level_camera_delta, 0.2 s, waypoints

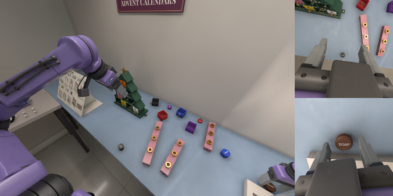R 545 587 128, 0 100 0, 93 0 -37, 64. L -129 268 386, 28 88 37, 80 0 -60, 72. Base. Camera 1468, 0 62 78, 100 0 0

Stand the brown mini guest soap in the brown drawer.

R500510500500500500500 L500500500 B500500500
